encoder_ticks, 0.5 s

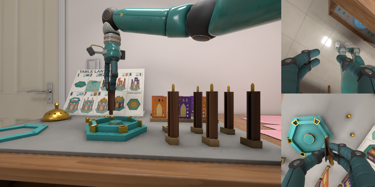R joints 120 45 -68 61 -86 103 -136, 626 -128 149, 5 1 -100, 100 -1 5, 2, tips 0 -10 144, 12 9 146, -12 9 146. L joints 155 106 -92 122 -54 110 -37, 327 323 235, 0 0 -100, 0 -100 0, 35, tips 0 27 145, 12 -25 146, -12 -25 146. Torso joints 404. Base. Head -25 0. Camera 180 -38 124, 91 -42 0, -42 -91 0
3419,2561,1275,2742,1067,3214,500,2,0,-10,144,12,9,146,-12,9,146,3808,3249,1005,3440,1436,3298,1629,35,0,27,145,12,-25,146,-12,-25,146,404,0,0,2048,1768,2048

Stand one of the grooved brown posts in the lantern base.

3408,2563,1269,2768,1054,3200,507,0,0,17,128,12,-11,136,-12,-12,135,3808,3249,1005,3440,1436,3298,1628,36,0,27,145,12,-26,146,-12,-26,146,404,0,0,2048,1768,2048
